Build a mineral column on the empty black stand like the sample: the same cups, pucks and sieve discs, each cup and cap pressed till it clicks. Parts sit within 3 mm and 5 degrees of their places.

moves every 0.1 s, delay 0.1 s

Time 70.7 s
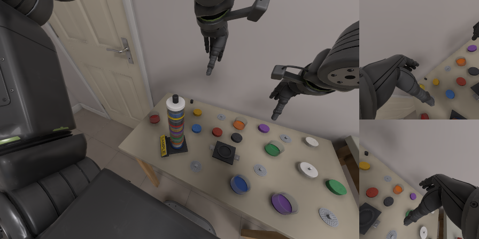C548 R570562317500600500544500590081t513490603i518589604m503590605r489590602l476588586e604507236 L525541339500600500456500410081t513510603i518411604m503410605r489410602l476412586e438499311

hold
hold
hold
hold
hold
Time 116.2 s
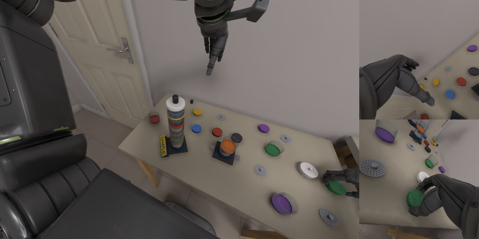C549 R638620275500600500431500572043t513511604i520566605m505566605r491534556l482533550e624553198 L525541339500600500456500410081t513510603i518411604m503410605r489410602l476412586e438499310

Rt501511499i500497500m500497499r500500498l500500499
Rt501518497i499495499m500495498l501500498
Rt501519497i499492499m500493498r500500497
Rt501519497i499490499m500490498l501500498
Rr500500498l500500498
Rr500500498l500500498
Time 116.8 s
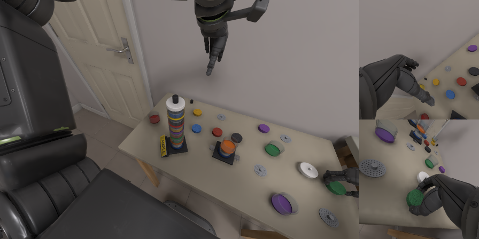C549 R638620275500600500431500572040t513513604i520565606m505566605r491534552l482533547e624553198 L525541339500600500456500410081t513510603i518411604m503410605r489410602l476412586e438499310

Rr500500498l500500498
R499494500
R497486500r500500498l500501498
R490475503500498500500
R478466507500496500500
R464462513500495499500r500501498l500501499
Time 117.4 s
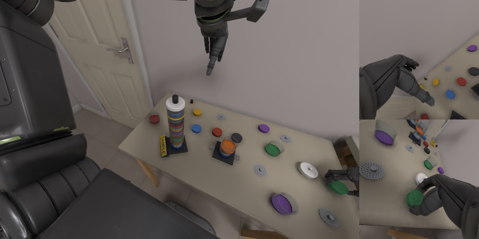C549 R636615276500600500430500571040t513513605i520565606m505566605r492534549l482534544e624552197 L525541339500600500456500410081t513510603i518411604m503410605r489410602l476412586e438499310

R451464518500494500500
R442468521500493500500
R437472522500493500500e501488512
R435476523500493500500
R433479524500493500500
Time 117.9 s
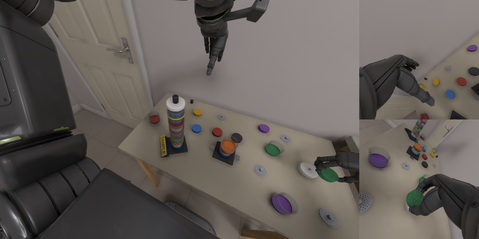C549 R616602284501600500424501565040t513513605i520565606m505566605r492535548l482535543e624548199 L525541339500600500456500410081t513510603i518411604m503410605r489410602l476412586e438499310

R432482524500493501500
R431484524500493501500
R431485525500493501500e500482539
R431487525500493501500e497478545
R431488525501493501500e494477549
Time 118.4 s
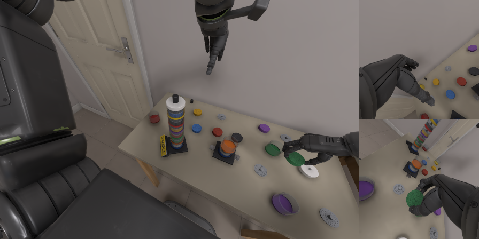C549 R590595294501600499418501557040t513513605i520565606m505566605r492535548l482535543e624542213 L525541339500600500456500410081t513510603i518411604m503410605r489410602l476412586e438499310

R430490525501493501500e491479552
R430491525501493501500e487481555
R430493525500493501500e482481558
R434495523500493501500e479483556
R442498520500494501500
